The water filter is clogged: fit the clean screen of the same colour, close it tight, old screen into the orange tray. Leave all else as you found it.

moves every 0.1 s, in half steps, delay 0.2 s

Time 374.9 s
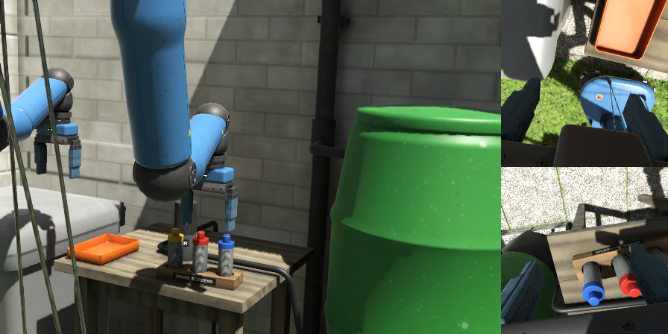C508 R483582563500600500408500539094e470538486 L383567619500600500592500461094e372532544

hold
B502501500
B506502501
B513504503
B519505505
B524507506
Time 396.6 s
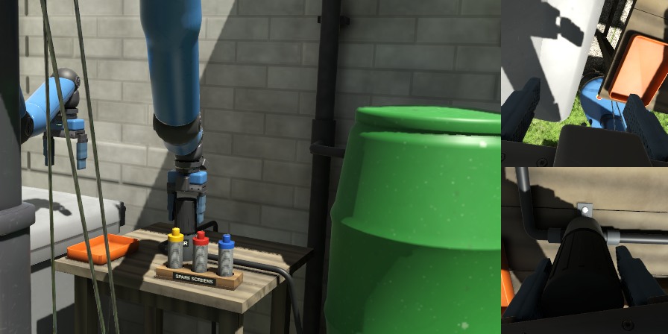C508 R464596631500600500596500473067e466523552 L378567652500600500594500466094e371532576

R499498499500610500500
R500498497500608500500
R500500500500608500500
R500500500500610500500
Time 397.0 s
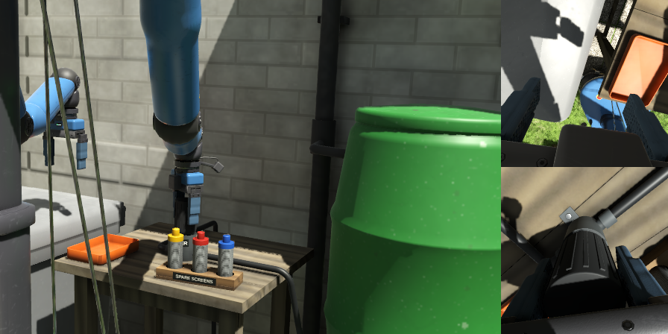C508 R464596631500600500549500413067e466523553 L378567653500600500594500466094e371532576

R500500500500608500500
R500500500500608500500
R500498500500608500500
R499498499500608500500
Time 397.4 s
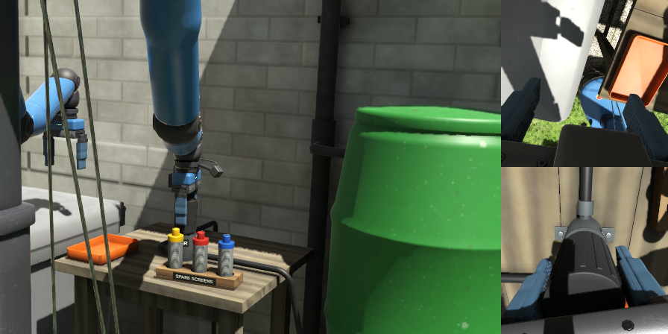C508 R464596631500600500478500402067e466523553 L378567652500600500594500466094e371532576

R499500499500610500500
R501500499500610500500
R500498500501608501500
R500500500501608501500
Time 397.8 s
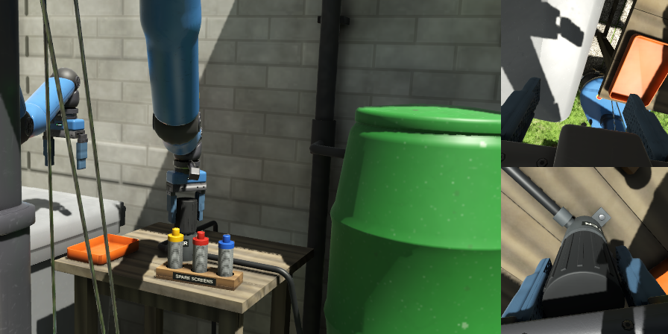C508 R464596631500600500408500460067e466523553 L378567653500600500594500466094e371532576

R500500500500608500500
R500498500500608500500
R500498500500608500500
R501500499500608500500
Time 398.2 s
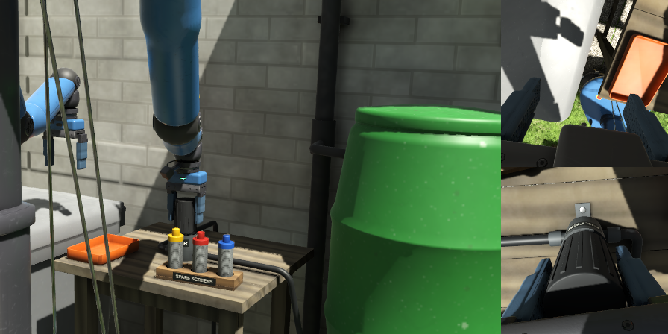C508 R464596631500600500409500541067e466523553 L378567653500600500594500466094e371532576

R500500500500610500500
R500500500501610501500
R500500500501608501500
R500500497500608500500
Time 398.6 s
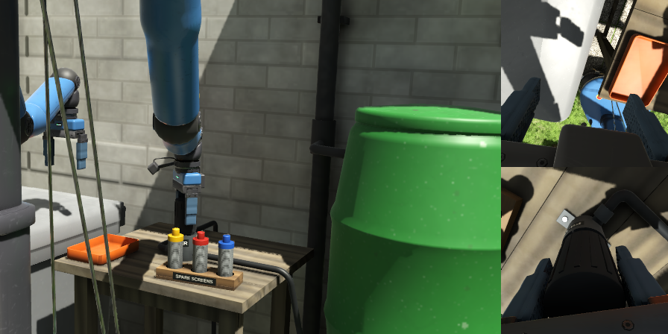C508 R464596631501600500470500595067e466523553 L378567653500600500594500466094e371532576

R499498499500608500500
R500498500500608500500
R500500500500608500500
R500500500500610500500
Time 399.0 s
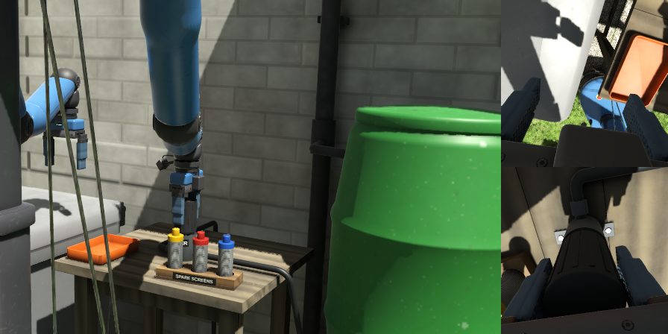C508 R464596631500600500550500587067e466523552 L378567653500600500594500466094e371532576

R500500500500584500500
R500498500500538500500
R500498500500510500500
hold
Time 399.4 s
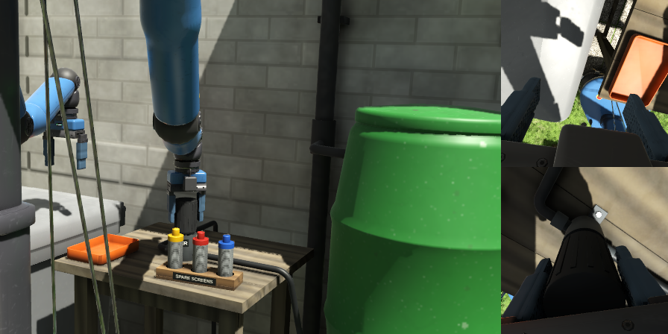C508 R464596631500600500596500528067e466523553 L378567653500600500594500466094e371532576

hold
R500500500500500500460
R500500500500500500460
R499500499500500500460
R499498499501492501500
R501498499500452500460
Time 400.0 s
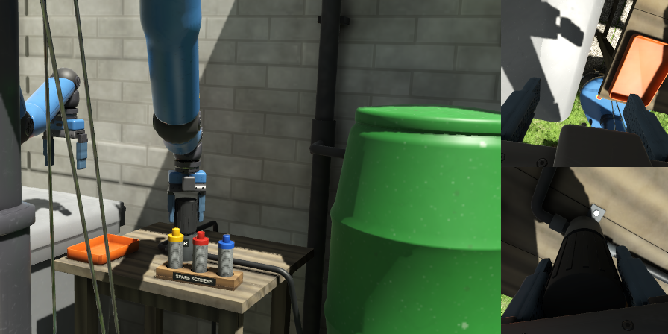C508 R464596632500600500597500524067e466523553 L378567653500600500594500466094e371532576

R501498499500412500490
R500498500500394500490
R500498500500392500490
R500498500500392500500
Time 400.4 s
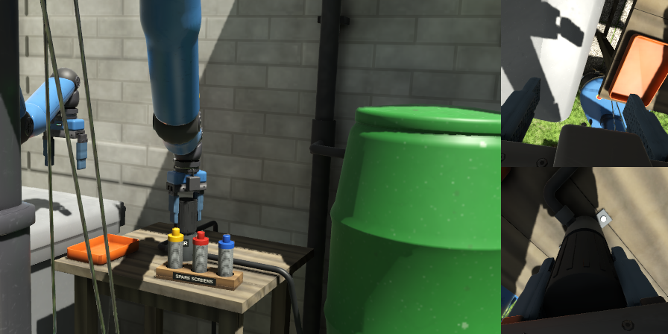C508 R464596631500600500583500556058e466523553 L378567653500600500594500466094e371532576

R501498499500392500500
R501498499500390500500
R501496499500390500500
R500496500500392500500
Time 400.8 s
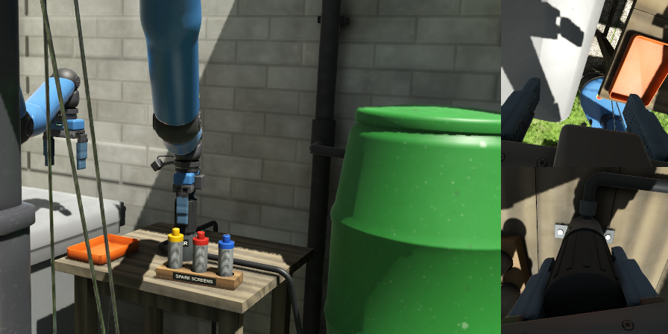C508 R464596631500600500504500600058e466523553 L378567653500600500594500466094e371532576

R500496500500392500500
R500496500500390500500
R500496500500392500500
R500496500500392500500
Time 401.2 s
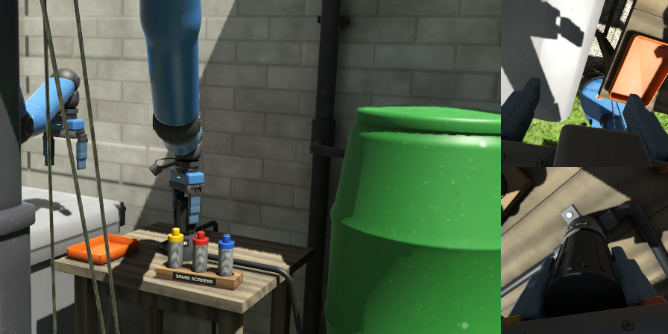C508 R464596631500600500429500570058e466523552 L378567653500600500594500466094e371532576

R500496500500392500500
R500496500500392500500
R500496500500390500500
R500494500500390500500
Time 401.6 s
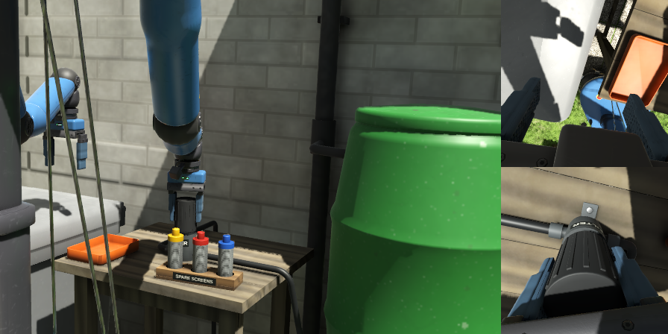C508 R464596631500600500400500495058e466523552 L378567653500600500594500466094e371532576

R500494500500392500500
R500494500500392500500
R500494500500390500500
R500494500500390500500
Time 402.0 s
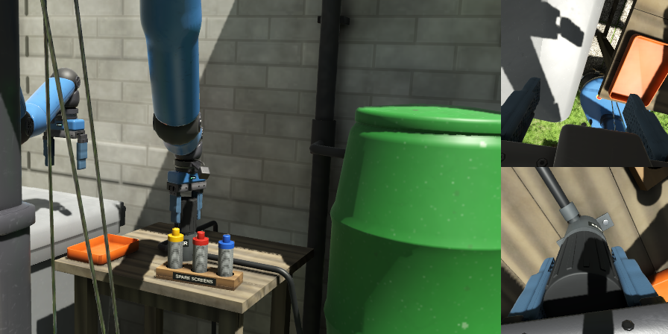C508 R464596631500600500437500422058e466523552 L378567653500600500594500466094e371532576

R500494500500392500500
R500494500500392500500
R500494500501390499500
R500494500501390499500
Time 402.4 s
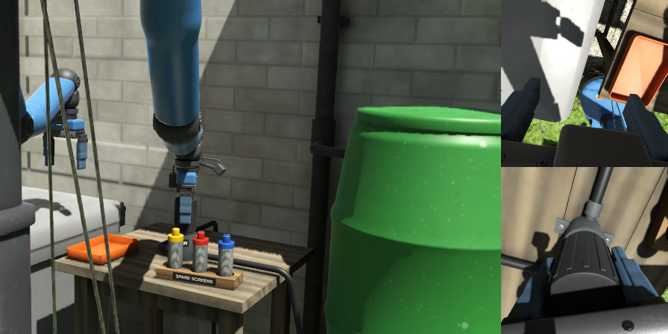C508 R464596631500600500515500401058e466523553 L378567653500600500594500466094e371532576

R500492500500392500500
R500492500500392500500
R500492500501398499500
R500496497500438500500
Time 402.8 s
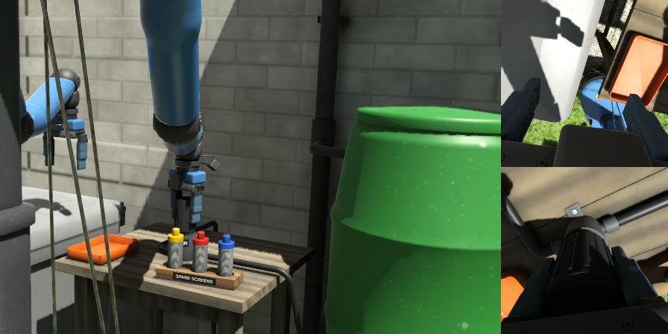C508 R464595631500600500584500445058e466523553 L378567653500600500594500466094e371532576

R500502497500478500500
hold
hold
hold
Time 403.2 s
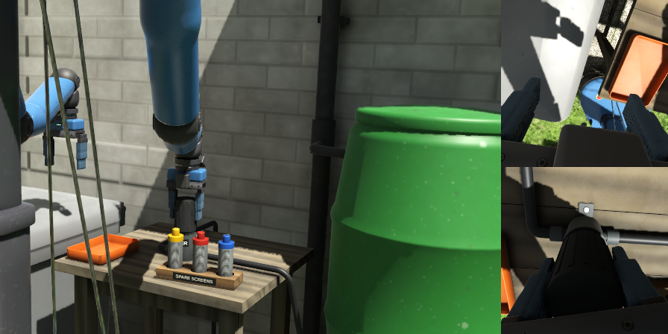C508 R464594632500600500598500481060e466523552 L378567652500600500594500466094e371532576

hold
R500500497
hold
R500500497
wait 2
R500478497
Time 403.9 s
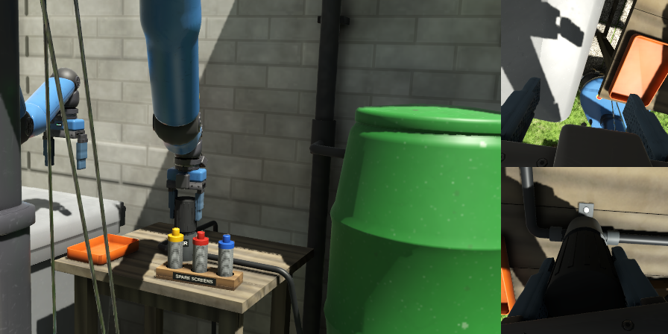C508 R464595631500600500598500481059e466523552 L378567653500600500594500466094e371532576

R500454497
R500432500
R500422500
R500436500
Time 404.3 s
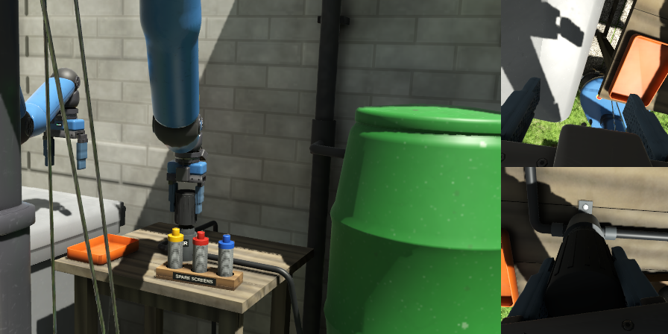C508 R464588631500600500598500481059e466524551 L378567653500600500594500466094e371532576

R500458500
R500478500
hold
hold
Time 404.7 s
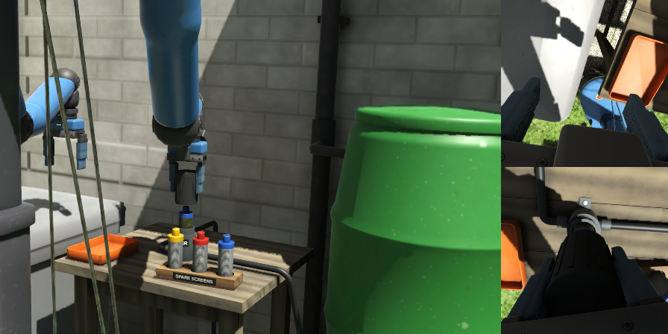C508 R464576631500600500598500481059e466524551 L378567652500600500594500466094e371532576

hold
hold
R499498501
hold
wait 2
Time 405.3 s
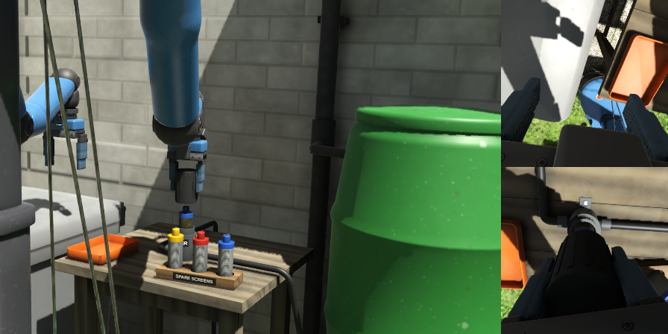C508 R464576631500600500598500481059e466524551 L378567653500600500594500466094e371532576

R518500479500508500500 L524502493500504500460
R536500454500518500500 L551506485500508500460
R552500433500526500500 L575510481500510500460
R564500420500532500500 L593510476500512500500
R567502414499534501500 L599512474500514500473
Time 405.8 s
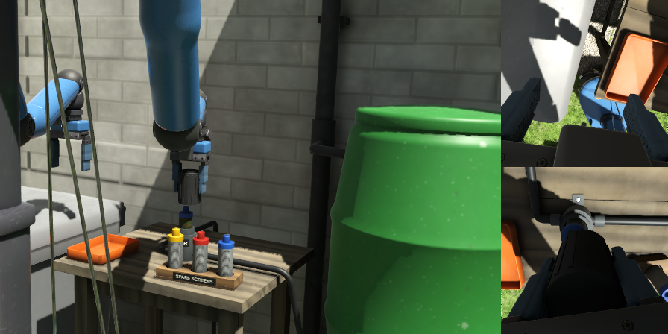C508 R468576627500600500597500475059e468527547 L383568651500600500593500463093e372532575

R567502414499534501500 L599514474500514500500
R566502416499534499500 L597514475500514500500
R566502416499534499500 L596514476501514499500
R566502416499534499500 L596514476500514497500
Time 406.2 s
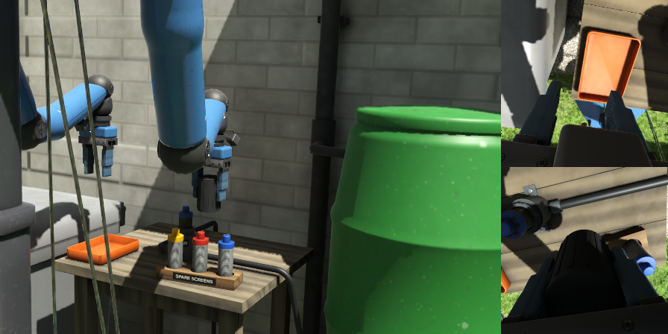C508 R482576608499600501587501451059e472536531 L405571646499600500589500454052e380532573

R566502416500534500500 L597512475499514499500
R567502417500534500500 L597512475500514500500
R567502417497534500500 L599514474501514499500
R566502416497534500500 L597512475501514499500
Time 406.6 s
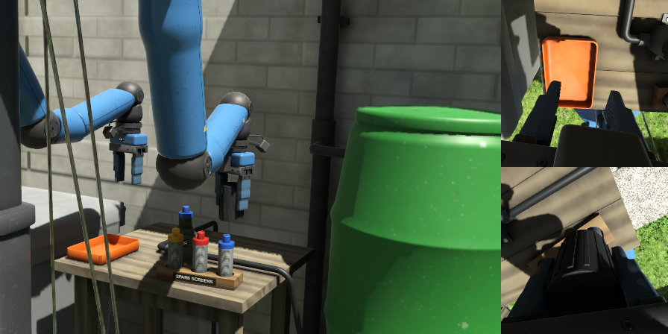C508 R497576590500600501571501430059e474540516 L426574641500600500583500445052e388531572

R566502416499534499500 L596512476500514500500
R566502416499532499500 L595512478499514499500
R567502417499532499500 L589512478500514497500
R567502417499534499500 L568508482501510499500
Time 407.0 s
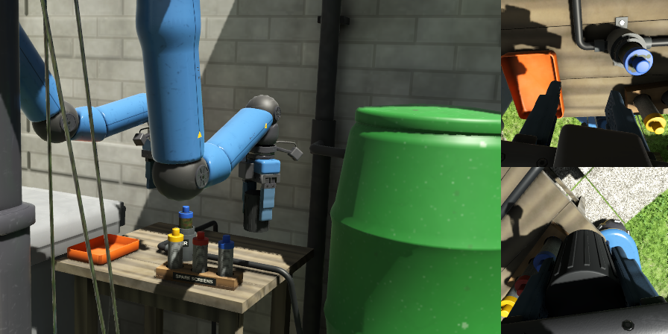C508 R512577571499600500550501414059e473542505 L448577635499600500577501436052e399527573

R563500422499532499500 L542504488500506500500
R547500440499522499500 L518502496
R531500463499514499500 L504500499
R514500483499508499500
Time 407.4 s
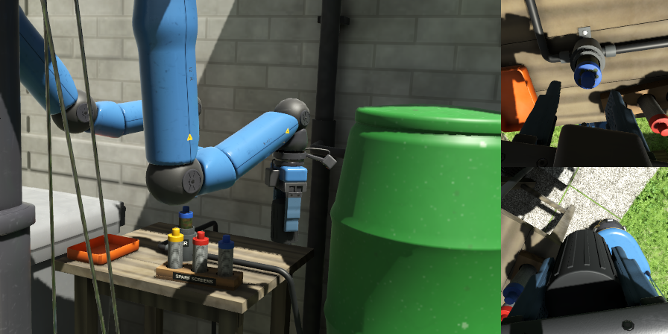C508 R526577553500600500527501404059e471543500 L463579631499600500571501430052e407522574

hold
R500498500500500500500
hold
L500502500
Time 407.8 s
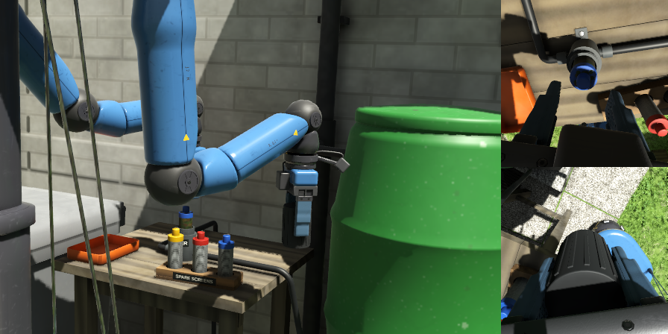C508 R530577548500600500520500402059e471543499 L464579631500600500571500430052e408521574

R500500500 L500520500
L500540500
L500556500
L499562501
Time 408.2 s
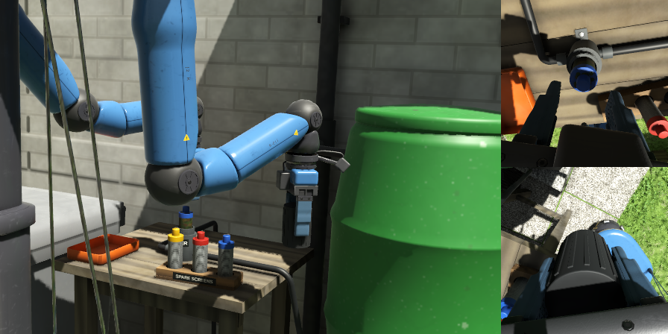C508 R530577548500600500520500402059e471543499 L464580631500600500571500430052e408521574

L500552500
L500534500
L500516500
hold
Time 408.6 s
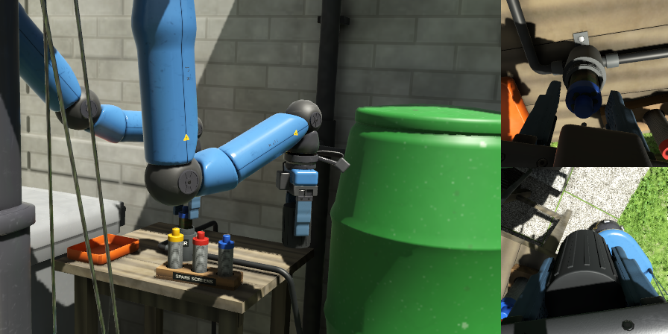C508 R530577548500600500521500402059e471543499 L464594631500600500571500430052e409520576

L499500499
hold
L500500500
hold
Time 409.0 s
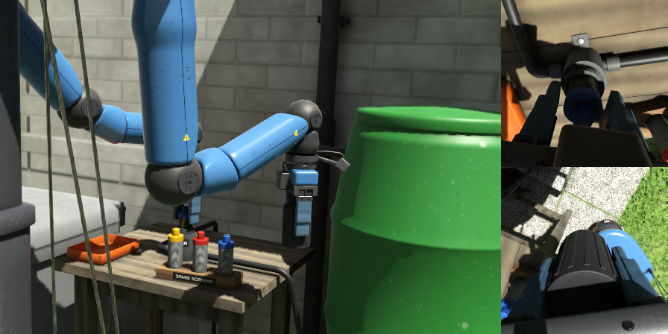C508 R530577548500600500521500402059e471543499 L464596631500600500571500430052e409519576

L500498500500500500460
L500498500500500500460
L500500500500500500460
hold
hold
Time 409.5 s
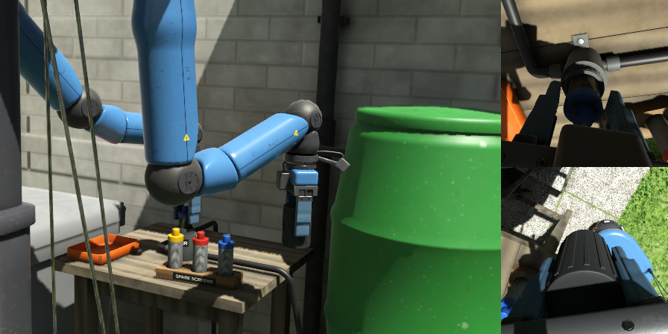C508 R530577548500600500521500402059e471543499 L464596631500600500571500430052e409519576

L499498499501500499460
L499498499501500499490
L500500500500500500490
L500498500500500500490
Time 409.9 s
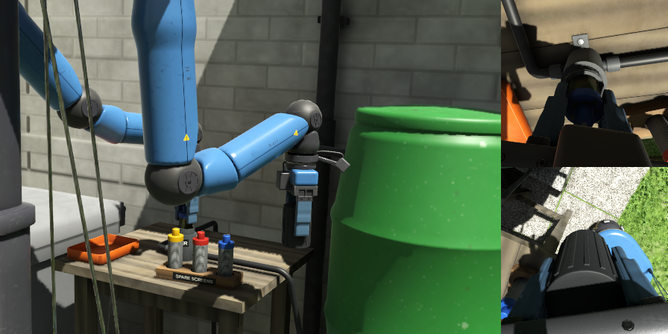C508 R530577548500600500521500402059e471543499 L464596631500600500571500430037e409520576

hold
L500488500
L500462500
L500438500
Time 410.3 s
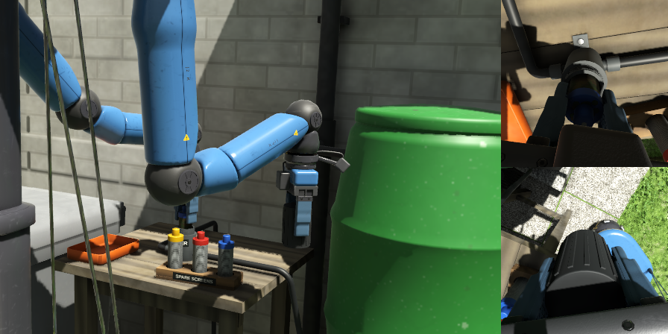C508 R530577548500600500521500402059e471543499 L464596631500600500571500430037e409520575

L499422499
L482422499
L455438500
L426462501
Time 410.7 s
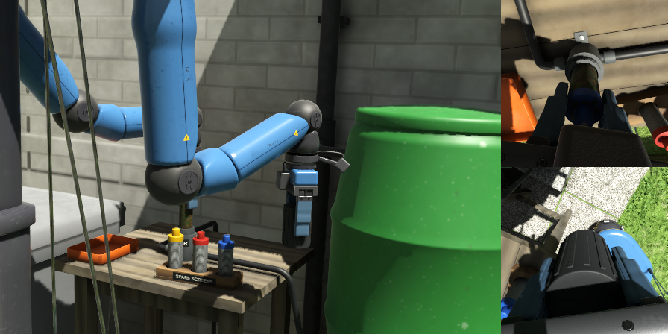C508 R530577548500600500521500402059e471543499 L464584631501600501571500430037e407522574

L404490501
L394506502
L393508501
L394514500
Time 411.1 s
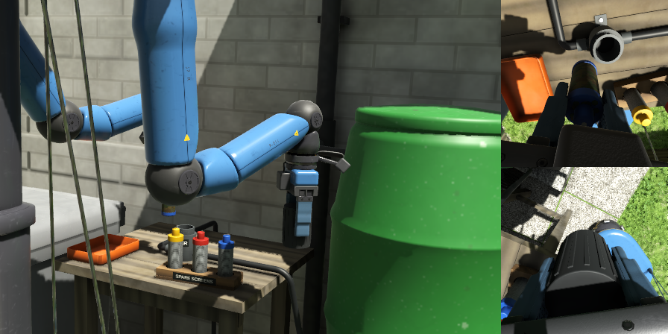C508 R530577548500600500521500402059e471543499 L449575631501600501571500430037e398528570

L397524500
L404538501
L417556502
L436556502
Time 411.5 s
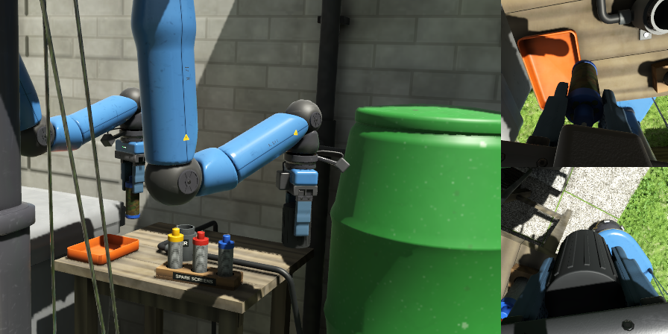C508 R530577548500600500521500402059e471543499 L426578632501600500571500430037e385535564

L459544499
L479526499
L493510499
hold
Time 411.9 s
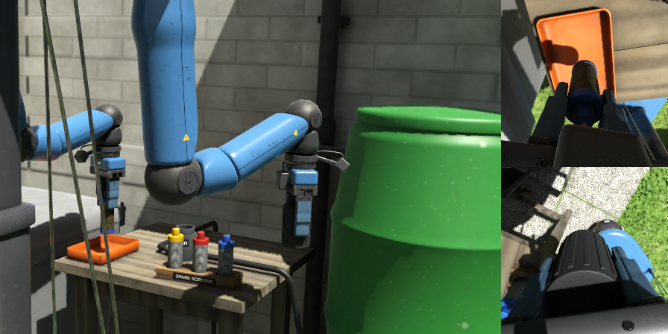C508 R530577548500600500521500402059e471543499 L411590632501600500571500430037e378538559

L500498500
hold
L500510500
L500530500
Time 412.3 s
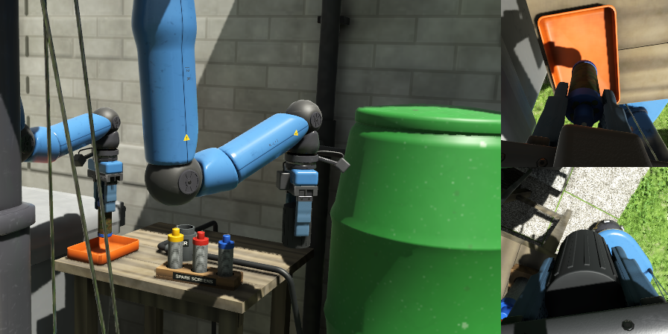C508 R530577548500600500521500402059e471543499 L410591632500600500571500430037e378538559

L500544500
L500546500
L500536500
L499524499
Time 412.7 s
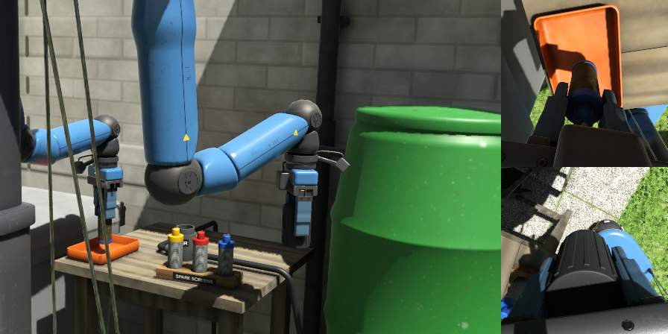C508 R530577548500600500521500402059e471543499 L410597632500600500571500430037e378538559

L499512499
hold
hold
hold
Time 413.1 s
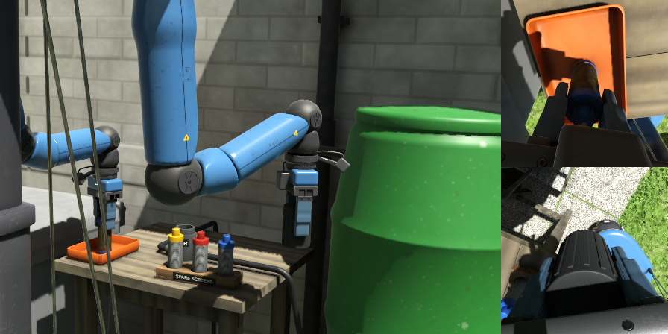C508 R530577548500600500521500402059e471543499 L410603632500600500571500430037e378538559

L500502500499502501515
hold
hold
hold
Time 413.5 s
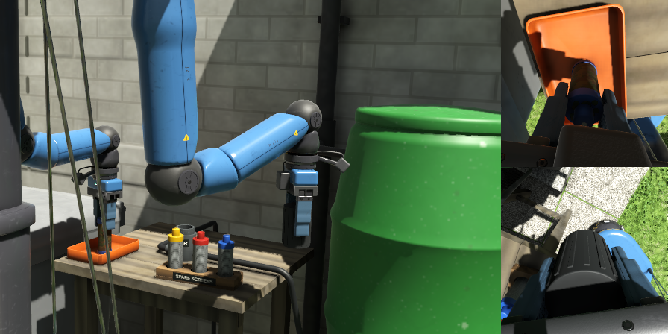C508 R530577548500600500521500402059e471543499 L410603632500600500571500429037e378538559

hold
hold
L500484500
L500462500
